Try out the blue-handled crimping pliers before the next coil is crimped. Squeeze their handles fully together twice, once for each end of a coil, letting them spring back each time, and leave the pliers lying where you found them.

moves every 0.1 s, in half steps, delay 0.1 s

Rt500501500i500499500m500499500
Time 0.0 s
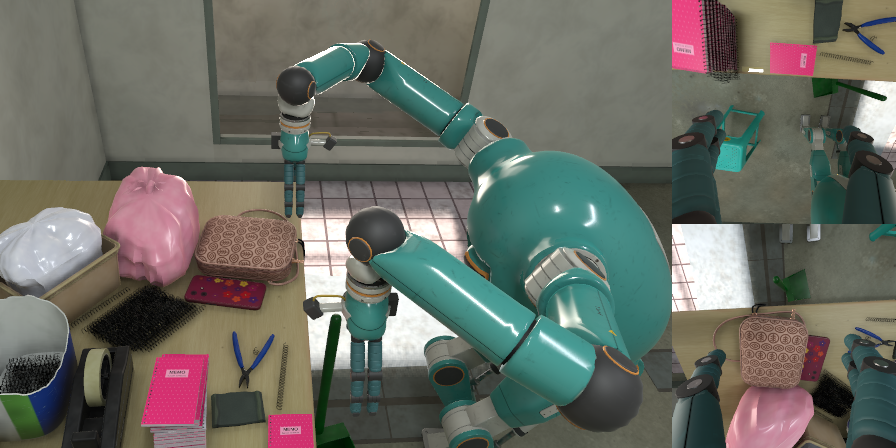C538 R489677505500600500509500400126t500425646i512574647m488574647e526631569 L520670388500600499491501600126t500575645i512426647m488426647e582633351

R500502496498502501500t500509500i500491500m500491500
R498506492496506500500t500512500i500488500m500488500
R496514481493516500500t500511500i500489500m500489500
R493522469488526500500t500508499i500490499m500490499
R490530455484536500500t500506500i500489500m500489500
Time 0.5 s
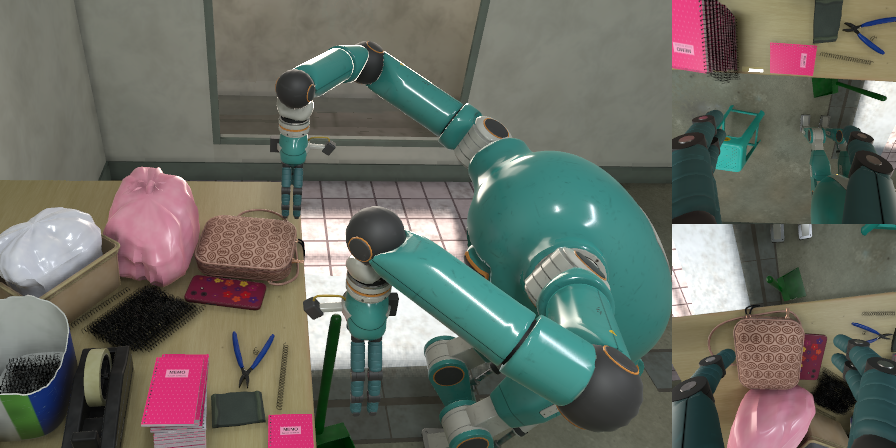C538 R489679502499600496501496400106t500438646i512561647m488561647e526632569 L520670388500600499491501600126t500575645i512426647m488426647e582633351

R488538444477544500500t500506500i500489500m500489500
R487546435473550497500t500506500i500495500m500495500
R486550429471554494500t500507500i500496500m500496500e487522489
R485550428471556489500t500508500i500496500m500496500
R485548428471556487500t500501500i500496500m500496500
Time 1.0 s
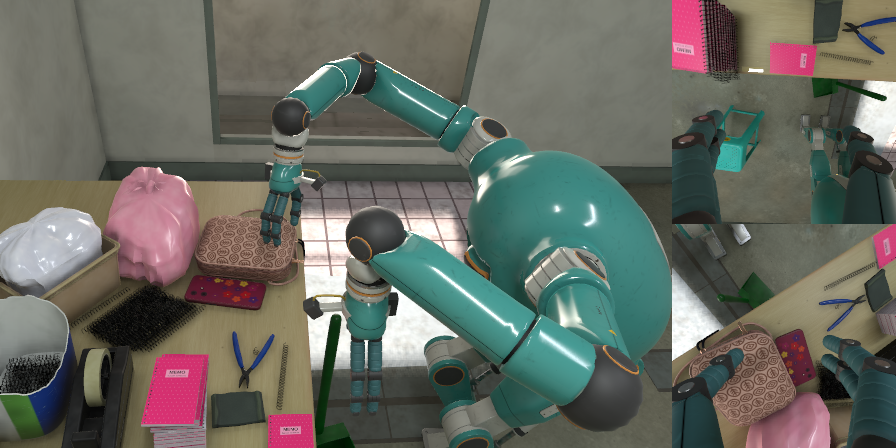C538 R485692483496596472453474416084t500448646i512549647m488549647e521638565 L520670388500600499491501600126t500575645i512426647m488426647e582633351

R485550428472554484500t500512500i500486499m500486499
R485550428471554482500t500502500i500499500m500499500
R485552428472554480500t500506500i500496500m500496500e485534479
R485552428472552477500t500497499i500506500m500506500e484530470
R485550428473550474500
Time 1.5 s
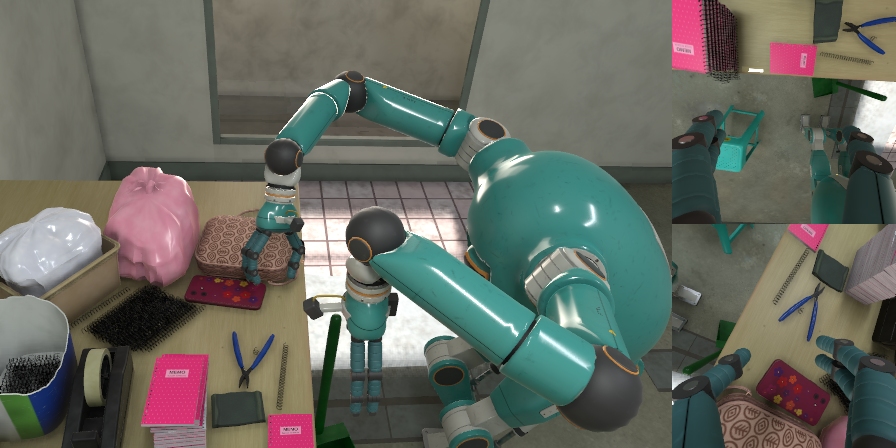C538 R481704465494588453418469452071t500454646i512543647m488543647e518646560 L520670388500600499491501600126t500575645i512426647m488426647e582633351

R485550428473548474500
R486548434476544475500t500499500
R488544444481538476500
R491534457486530480500
R494526466489522486500
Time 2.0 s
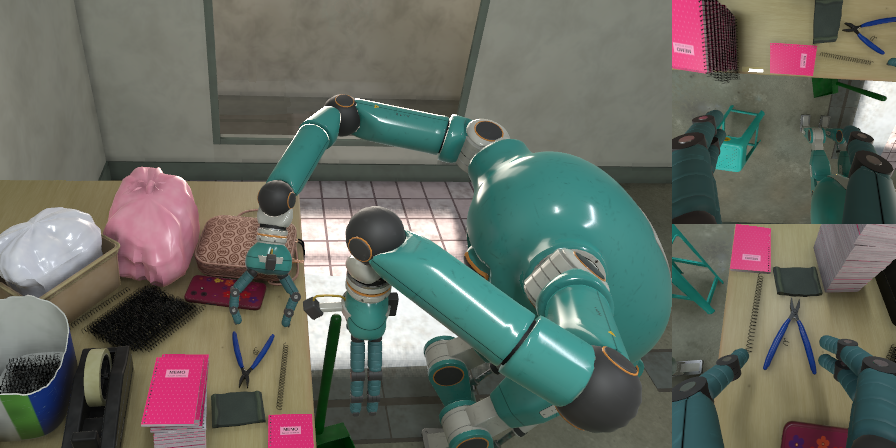C538 R478717446493578438401488496078t500452645i512547646m488547646e513658549 L520670388500600499491501600126t500575645i512426647m488426647e582633351

R497518479492514491500
R497510488497508495500
R497504495498504497500
hold
hold
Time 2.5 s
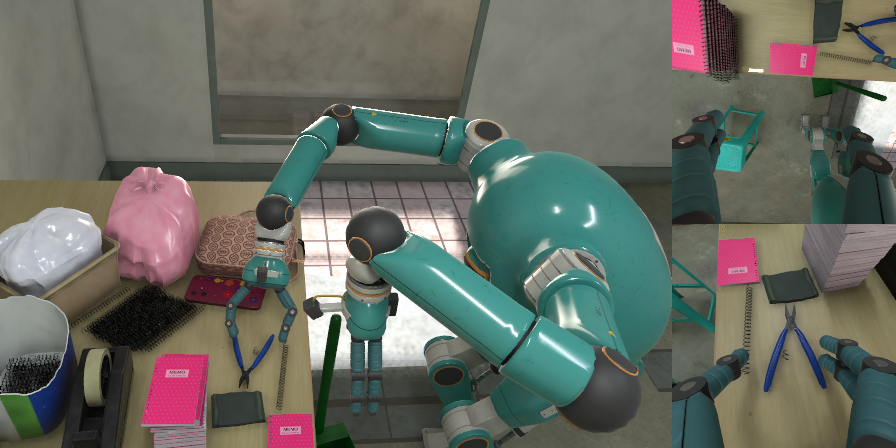C538 R477719443492576436400493504078t500452645i512547646m488547646e513660547 L520670388500600499491501600126t500575645i512426647m488426647e582633351

hold
R494502497
R487506494
R482512492500502500500
R481514491500504500500
R484514493
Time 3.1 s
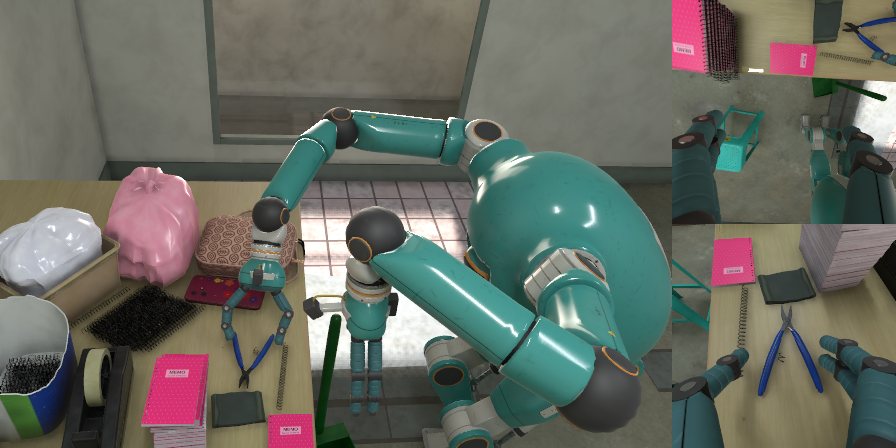C538 R475721442492576436400493504078t500452645i512547646m488547646e513662545 L520670388500600499491501600126t500575645i512426647m488426647e582633351

R491512496e499498487
Re501496497
hold
hold
hold
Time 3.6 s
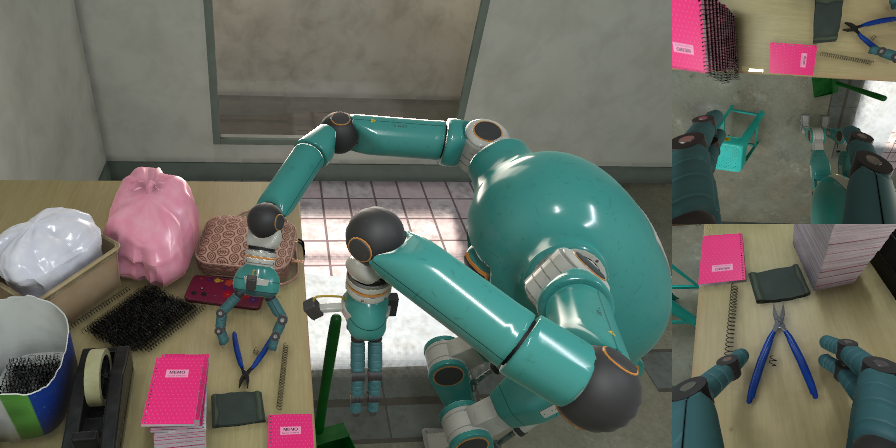C538 R472723441491576436400493505078t500452645i512547646m488547646e513663542 L520670388500600499491501600126t500575645i512426647m488426647e582633351

R500500500
R500506500
R500510500
R500512500
R500512500
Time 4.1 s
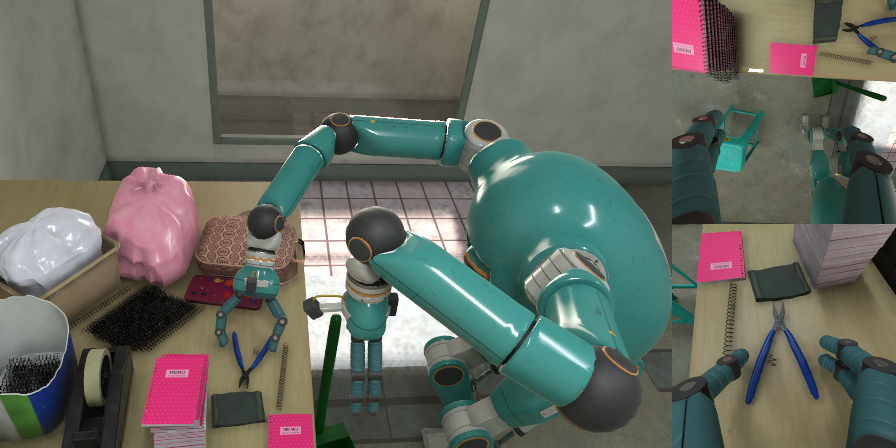C538 R472724441491576436400493505078t500452645i512547646m488547646e513664542 L520670388500600499491501600126t500575645i512426647m488426647e582633351

R502512499
R500510500
R500510500
R499510498
R499512498
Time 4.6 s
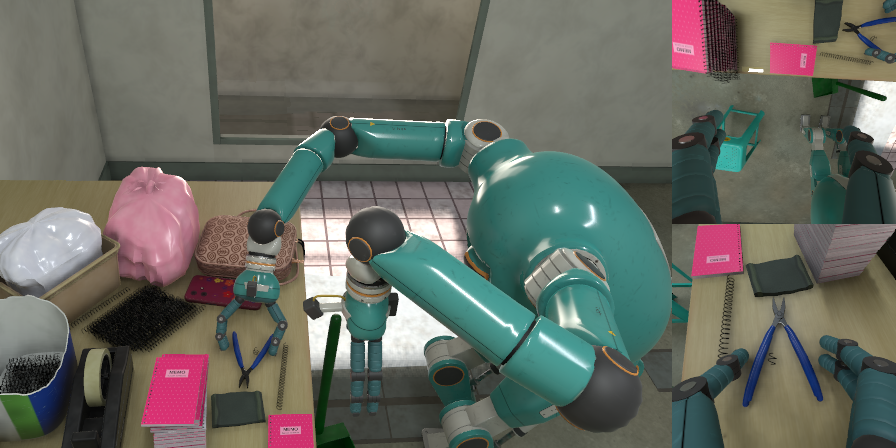C538 R473727441491576436400493505078t500452645i512547646m488547646e513665542 L520670388500600499491501600126t500575645i512426647m488426647e582633351

R500512500
R500500500
hold
hold
hold
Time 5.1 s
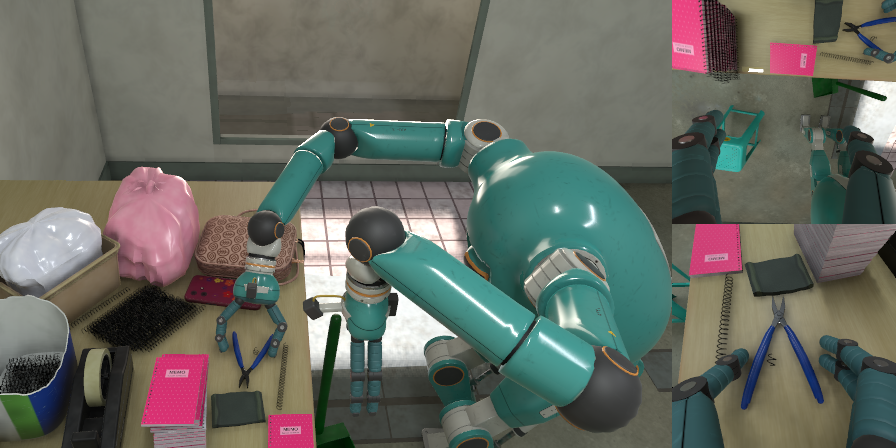C538 R472728440491576436400493505078t500452645i512547646m488547646e513666542 L520670388500600499491501600126t500575645i512426647m488426647e582633351

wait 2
R501502502t500504500i500496500m500496500
R502502503501500502500t500512500i500488500m500488500
Rt500512500i500488500m500488500
R501502502501498502500t500512500i500488500m500488500
Rt500511500i500488500m500488500
R502502499t500498500i500488500m500501500
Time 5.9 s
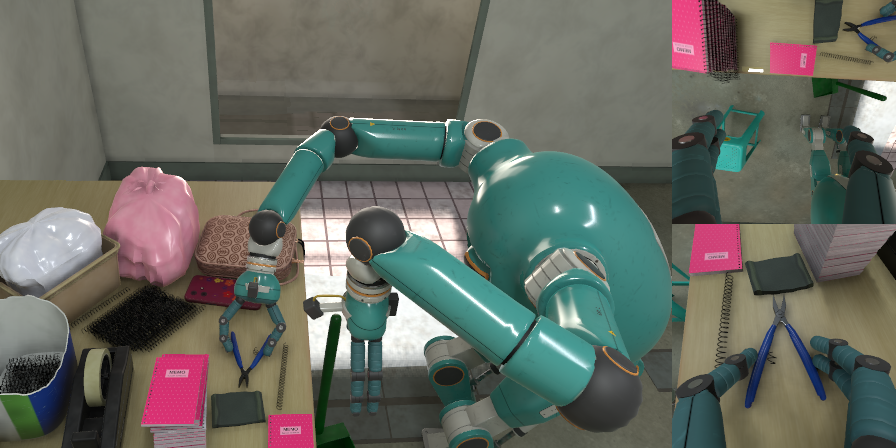C538 R472728441490577436400491505055t500464646i512534647m488539647e513666542 L520670388500600499491501600126t500575645i512426647m488426647e582633351

R502502496500498500500i500488500m500502500
Ri500488500
R501502497501498502500t500502500i500498500m500499500
R501502497501498502500t500508499i500501499m500494500
R502502496501496502500t500512498i500500498m500491499
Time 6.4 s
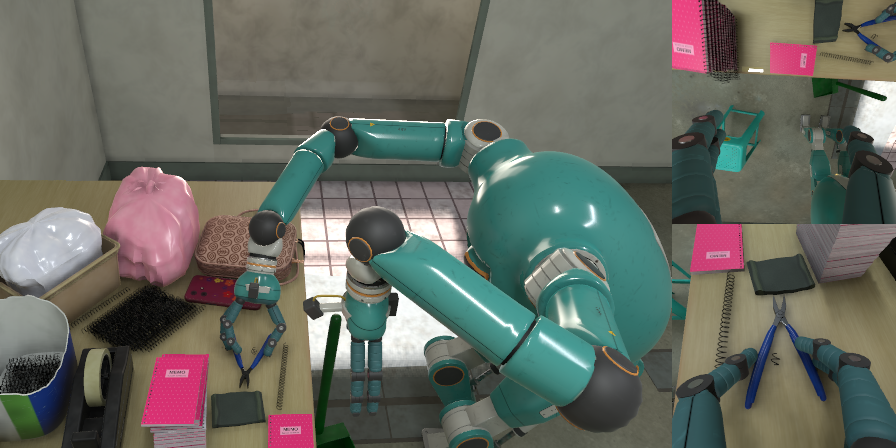C538 R473728440491577437401490503050t500463645i512520647m488540647e513666542 L520670388500600499491501600126t500575645i512426647m488426647e582633351

Rt500512498i500497498m500490499
R501502497499498503500m500491499
R502502499499498503500t500507499i500494499m500489499
R502502499501496502500m500489499
R501502497501496502500t500506500i500495500
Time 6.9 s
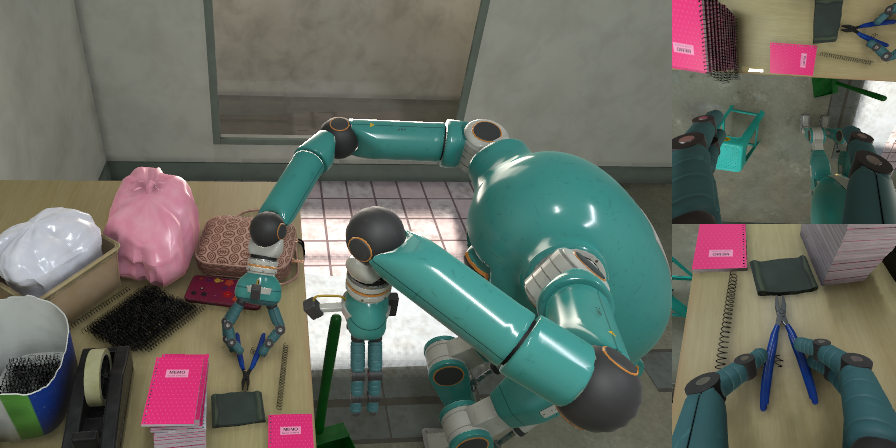C538 R473728440491577436401488501032t500475644i512517644m488531646e513666541 L520670388500600499491501600126t500575645i512426647m488426647e582633351

R501502497501496502500t500506499i500496500m500491499
R501502497500496504500t500506499i500496500m500492499
R501502497500496504500t500506499i500496500m500492499
R502502499500496504500i500496500m500492499
R502502499500496504500t500505500i500496500
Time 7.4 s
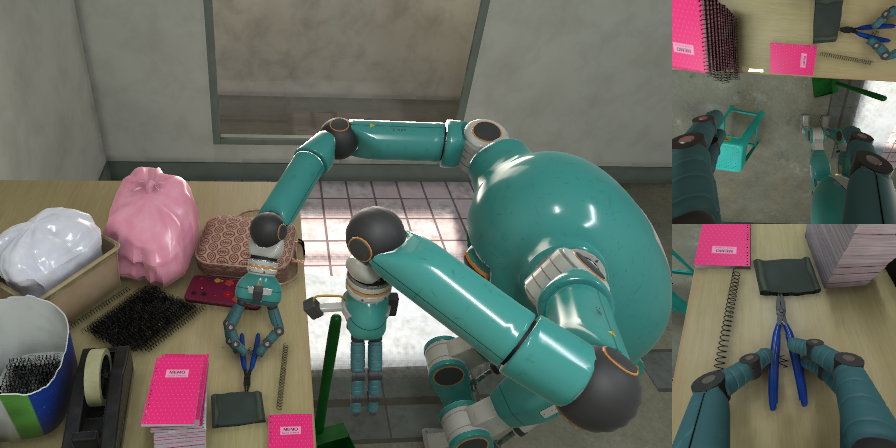C538 R473728439490577437401485497020t500480643i512511644m488525646e512666541 L520670388500600499491501600126t500575645i512426647m488426647e582633351

R502502499501496502500t500505499i500496499m500492498
R500502500501496502500t500505499
R500502500t500505499i500497499m500491498
Rt500503500i500499501m500493499
Rt500500501i500502502m500495500
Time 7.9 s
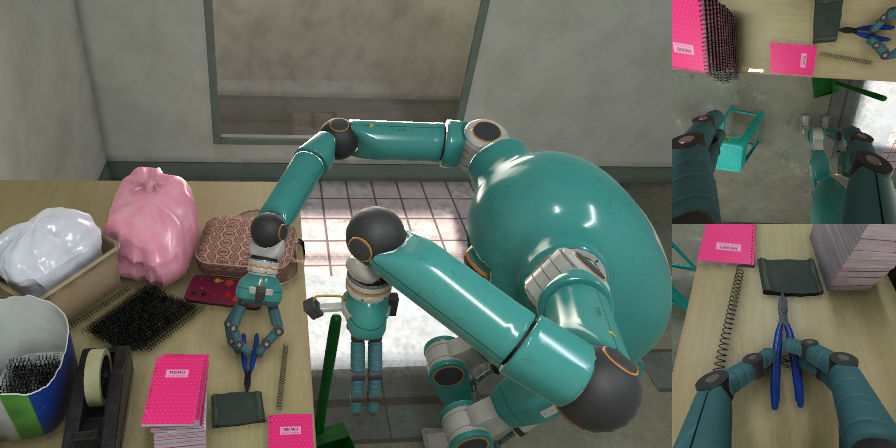C538 R474728439491577437402483494016t500482645i512507645m488524646e513666541 L520670388500600499491501600126t500575645i512426647m488426647e582633351

R500502500
Rm500495499
Rt500503500i500499500m500494499
hold
R500502500499502498500t500502500i500499500m500495499
R497502502498508492500t500500499m500498500
R495504503499516487500t500499500i500502500m500501500
R494504506499516487500t500497500i500503500m500502500
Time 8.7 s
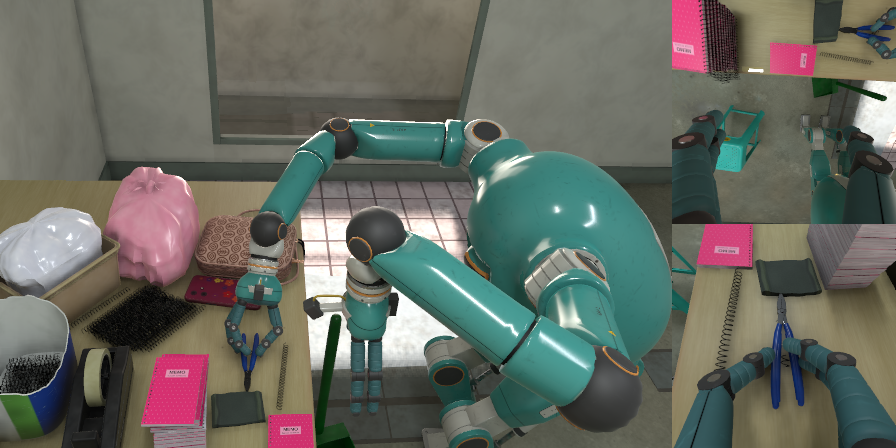C538 R473728440491577436401488499018t500481645i512507645m488524647e512666541 L520670388500600499491501600126t500575645i512426647m488426647e582633351

R496504509498512489500t500497500i500505500m500504500
R496504509t500496500i500506501m500504500
Rt500488500i500521501m500513500
Rt500478499i500528501m500523500
Rt500473498i500528500m500528498
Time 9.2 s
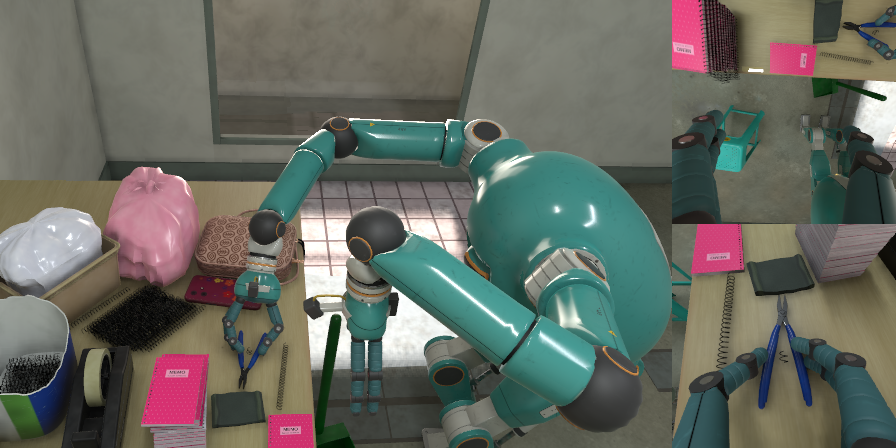C538 R473727441491576436400492505039t500471646i512520646m488533646e513666542 L520670388500600499491501600126t500575645i512426647m488426647e582633351

Rt500477498i500518500m500524498
Rt500493500m500517498
Rt500501501m500499501
Rt500505501m500488501
Rt500505501m500484502
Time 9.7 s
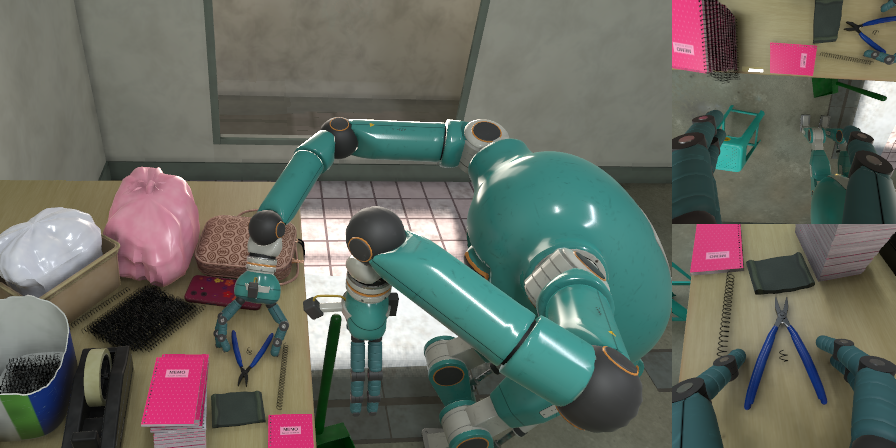C538 R473728441491577436400492505082t500450645i512543647m488555646e513666542 L520670388500600499491501600126t500575645i512426647m488426647e582633351

Rt500505501m500489501
Rt500505500
Rt500502500i500496500m500496500
Rt500508500i500488500m500489500
R500502500502502499500t500510500m500488500
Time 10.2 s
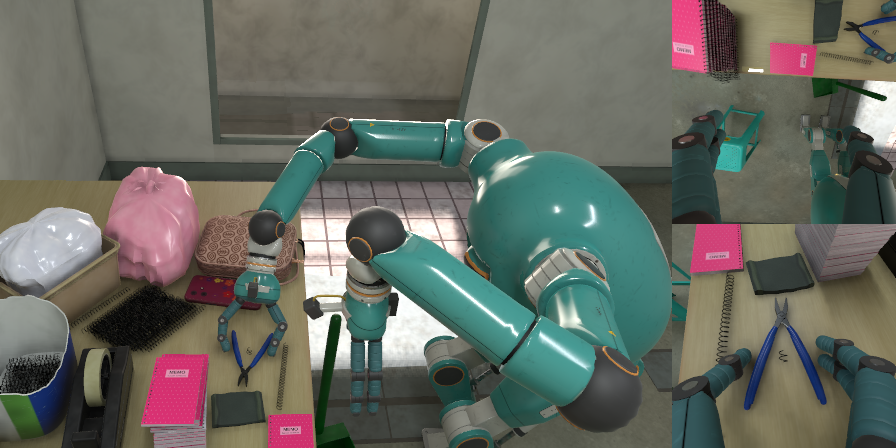C538 R473728441491576436400492505069t500456645i512539647m488545647e513666542 L520670388500600499491501600126t500575645i512426647m488426647e582633351

Rt500512500i500488500m500488500
R502504499500500500500t500512500i500488500m500488500
R502504499500498500500t500499500i500488500m500497500
Ri500488500m500501500
Rt500503499i500500499m500498499
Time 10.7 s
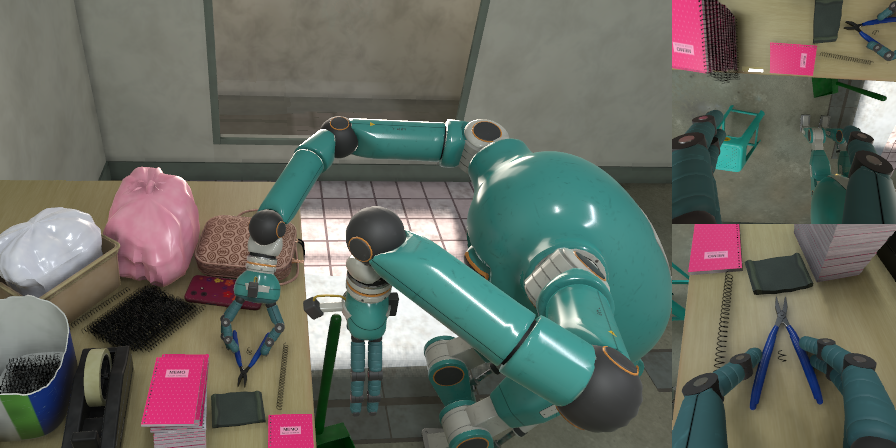C538 R472728441490577437400491505048t500464646i512521647m488537647e513666542 L520670388500600499491501600126t500575645i512426647m488426647e582633351

R502504496500498500500t500510499i500500499m500496500
Rt500515497i500499498m500492499
R501502495500498500500i500496499m500490499
R501502495500498500500i500495499m500487499
R502502496500496500500t500505499i500495499m500488498
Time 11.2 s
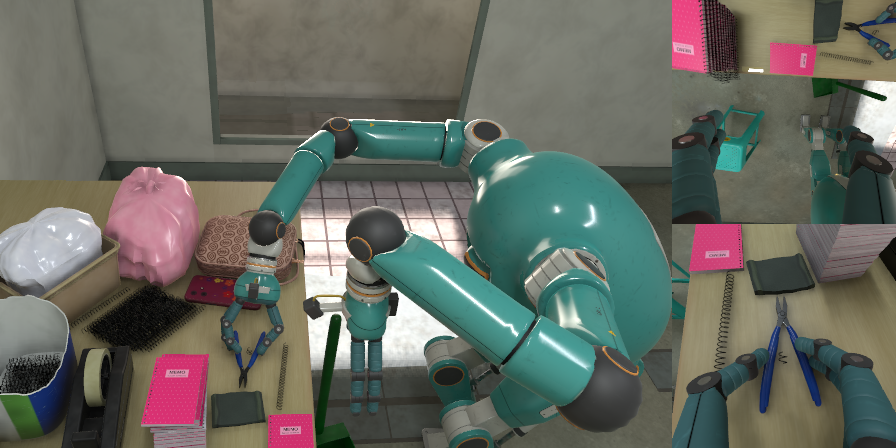C538 R473728440491577437401490503032t500476643i512518645m488533646e513666541 L520670388500600499491501600126t500575645i512426647m488426647e582633351

R502502496501496502500t500505500i500496499m500490499
Rt500505500i500496500m500492499
R502502496499498503500t500505500i500496500
R501502497499498503500t500505499i500496500m500493499
R501502497501498502500t500505499i500496499m500493499
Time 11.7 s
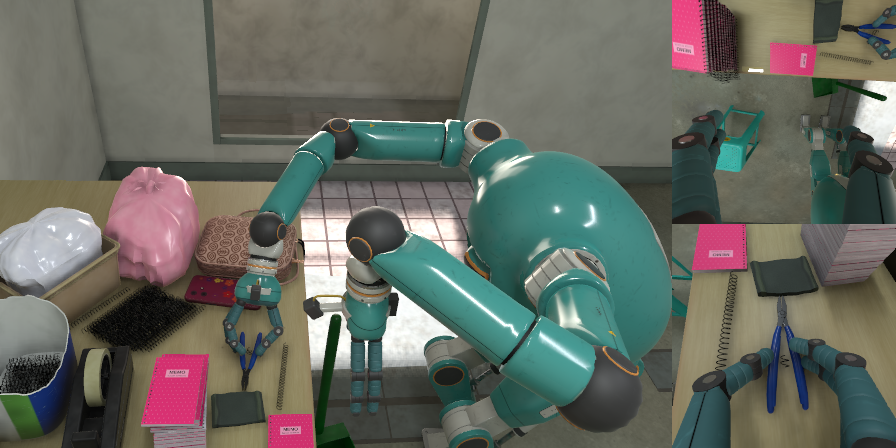C538 R473728439490577436401488501021t500481643i512512645m488526645e512666541 L520670388500600499491501600126t500575645i512426647m488426647e582633351

R500502496501496502500t500505499i500497499m500493499
R501502495499496503500i500497499m500493499
R502502496499496503500t500503500i500499500m500495499
R501502497500496504500i500498500m500494499
R501502497502496503500t500504499
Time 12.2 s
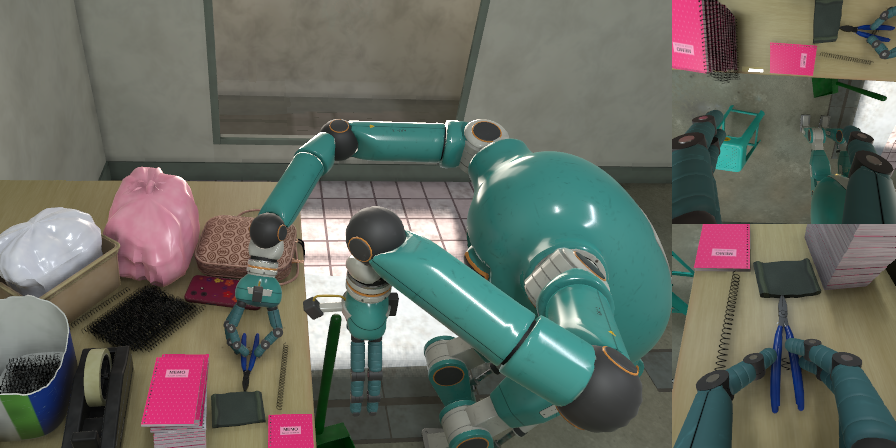C538 R473728439491577436401486498016t500483644i512509644m488524645e512667541 L520670388500600499491501600126t500575645i512426647m488426647e582633351

R502502499502496503500t500503499
R502502499500496504500t500500501i500502502m500497500
R500502500499496503500m500496500
Ri500501501
Rt500501500i500499500m500495499
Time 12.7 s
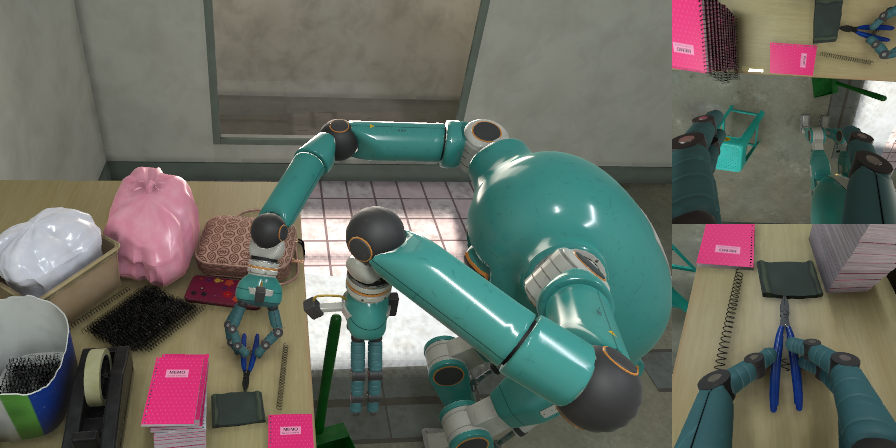C538 R474728439491577436402483494016t500483644i512510645m488523646e512667541 L520670388500600499491501600126t500575645i512426647m488426647e582633351

Rt500502500
hold
Ri500499500
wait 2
R498504501500508493500t500501500m500498500e500492496
R495504503499516487500t500499500m500499500
R494504506499516487500t500498500i500502500m500501500
R495504508498512489500t500497500i500504500m500503500
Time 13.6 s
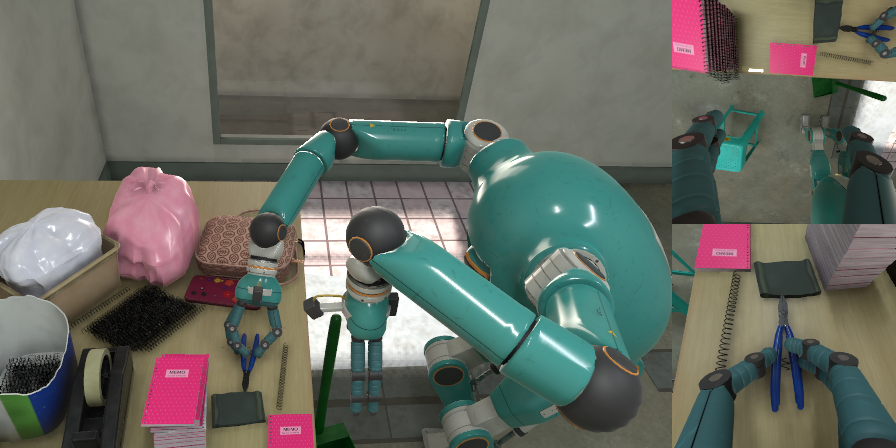C538 R473727439491577437401489501016t500483645i512509645m488524646e512666540 L520670388500600499491501600126t500575645i512426647m488426647e582633351

Rt500497500i500505500m500504500
R498502504t500492500i500513501m500508500
R498492504t500482500i500523501m500519500
R501474506t500471499i500529501m500530499
R515446514t500472498m500528498
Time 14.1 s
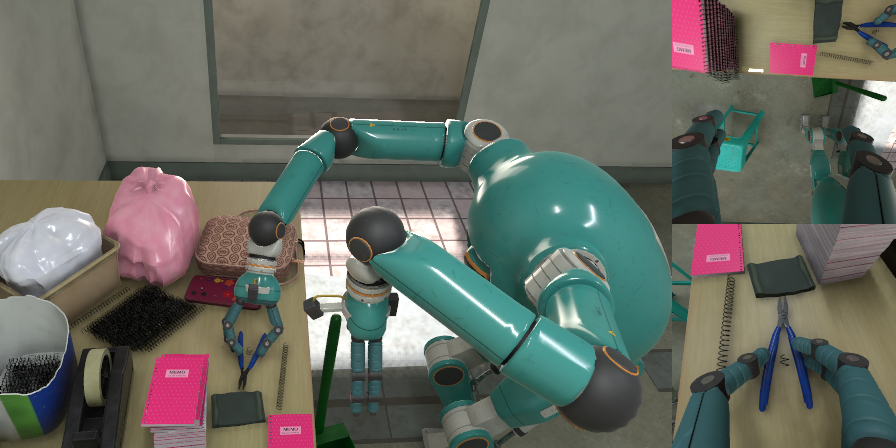C538 R473727440491577437400492504046t500468645i512526646m488538646e513664542 L520670388500600499491501600126t500575645i512426647m488426647e582633351

R530426524t500487499i500513500m500512499
R544426535t500500501i500506500m500496501e511440554
R555438542t500506501m500489501e516438558
R563450548t500505501m500489501
R565458552
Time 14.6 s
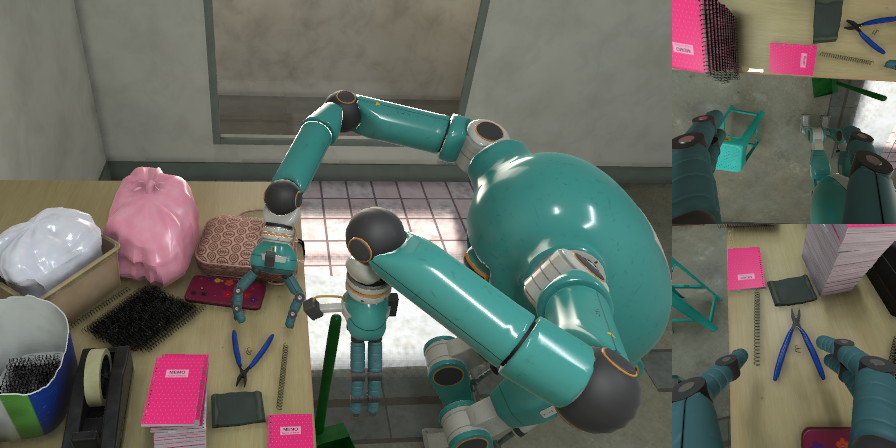C538 R482711447491577437400492505078t500452645i512543647m488551646e515652552 L520670388500600499491501600126t500575645i512426647m488426647e582633351

R563472551
R556478544
R539488530
R522494517
hold
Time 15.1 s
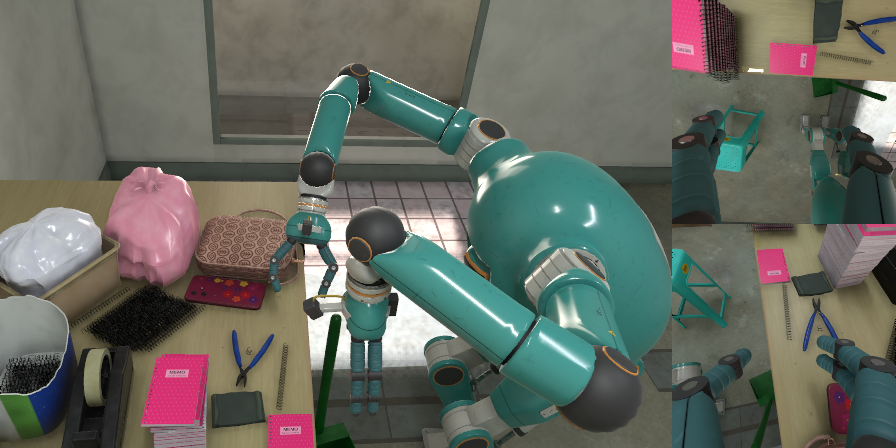C538 R497703460491577436400492505072t500455645i512544647m488544647e521644568 L520670388500600499491501600126t500575645i512426647m488426647e582633351

R503500501
hold
hold
hold
hold
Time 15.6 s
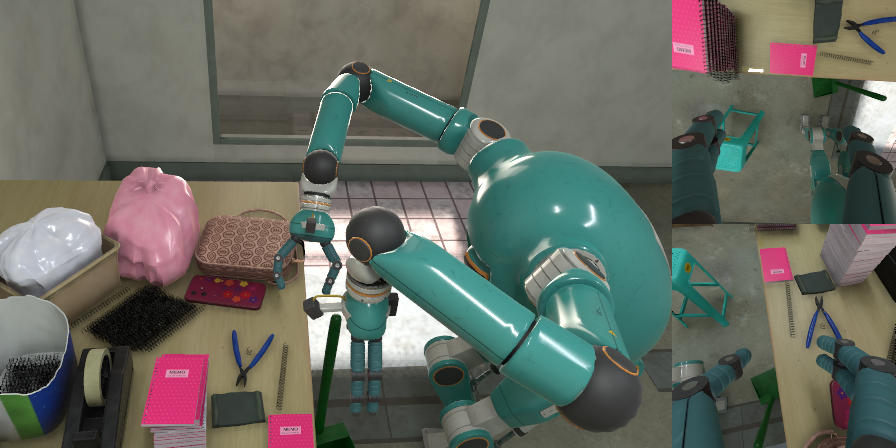C538 R498703460491577437400492505072t500455645i512544647m488544647e521644568 L520670388500600499491501600126t500575645i512426647m488426647e582633351

hold
hold
hold
hold
hold
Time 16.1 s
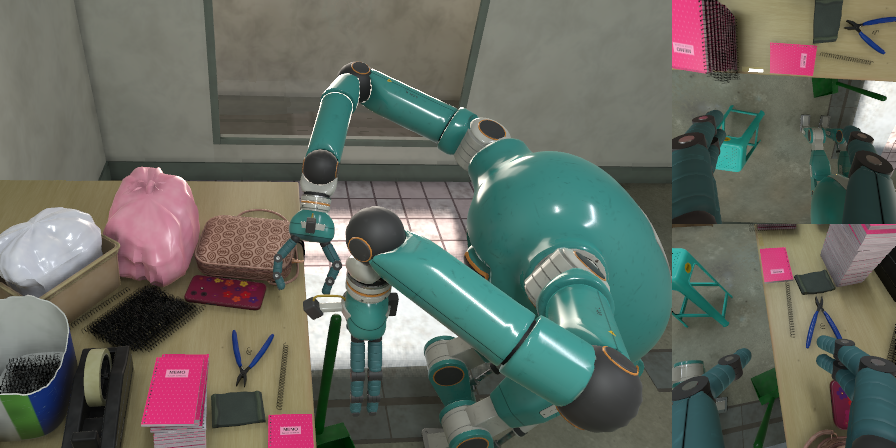C538 R498703460491577437400492504072t500455645i512544647m488544647e521644568 L520670388500600499491501600126t500575645i512426647m488426647e582633351

done
